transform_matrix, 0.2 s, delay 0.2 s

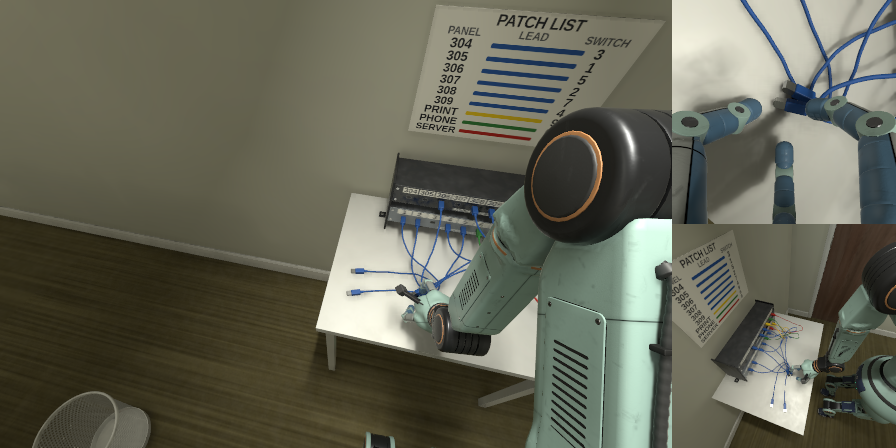R 389 73 47, 55 8 -83, 53 -80 28, 44, tips 0 -30 147, 26 15 146, -26 15 147. Base. Camera 47 226 758, 61 13 -79, 21 -98 0
matrix: 0.644 0.533 0.549 0.389 0.596 -0.799 0.076 0.073 0.479 0.279 -0.833 0.047; gripper: 0.044; thumb: 0.000 -0.030 0.147; index: 0.026 0.015 0.146; middle: -0.026 0.015 0.147
base: 0.000 0.000 0.000

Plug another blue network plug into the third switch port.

matrix: 0.739 0.369 0.564 0.388 0.463 -0.886 -0.027 0.077 0.490 0.281 -0.825 0.041; thumb: 0.000 -0.031 0.147
